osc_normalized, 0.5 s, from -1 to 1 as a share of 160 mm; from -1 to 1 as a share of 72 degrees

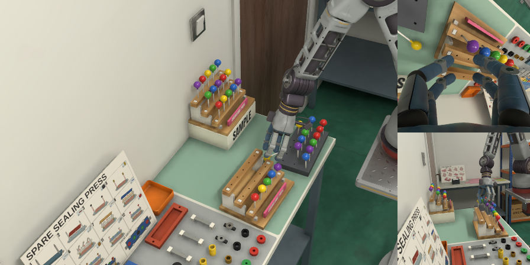R 628 240 143, 15 37 -92, -47 84 26, 31, tips 18 -23 147, 18 24 147, -18 24 146, -18 -23 146. Base. Camera 158 1352 1350, 41 -61 -68, -86 -51 -7

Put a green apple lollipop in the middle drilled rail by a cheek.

[-0.038, -0.210, 0.054, -0.039, -0.003, -0.456, 0.51, 0.000, 0.000, 0.000, 0.000, 0.000, 0.000, 0.000, 0.000, 0.000, 0.000, 0.000, 0.000, 0.000, 0.000, 0.000]
